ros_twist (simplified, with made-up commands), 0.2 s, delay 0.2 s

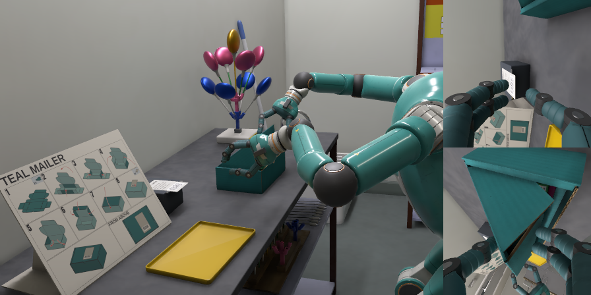R 569 -69 140, 39 62 -68, -88 4 -47, 44, tips 0 -32 145, 12 32 146, -12 27 146. L 591 243 136, 89 -2 -45, -45 5 -89, 22, tips 0 20 145, 12 -19 147, -12 -19 146. Base. Camera 78 1544 593, 37 -89 -28, -93 -37 -6

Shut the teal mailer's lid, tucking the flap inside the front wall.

right_twist: {linear: {x: 0.000, y: 0.000, z: 0.000}, angular: {x: 0.00, y: 0.00, z: 0.00}}
right_gripper: {position: 0.043}
right_thumb: {thumb_x: 0.000, thumb_y: 0.000, thumb_z: 0.000}
right_index: {index_x: 0.000, index_y: 0.000, index_z: 0.000}
right_middle: {middle_x: 0.000, middle_y: 0.000, middle_z: 0.000}
left_twist: {linear: {x: 0.185, y: 0.097, z: -0.043}, angular: {x: -0.03, y: 0.11, z: 0.00}}
left_gripper: {position: 0.018}
left_thumb: {thumb_x: 0.000, thumb_y: -0.006, thumb_z: -0.003}
left_index: {index_x: 0.000, index_y: 0.000, index_z: 0.000}
left_middle: {middle_x: 0.000, middle_y: 0.000, middle_z: 0.000}
cmd_vel: {linear: {x: 0.000, y: 0.000}, angular: {z: 0.00}}
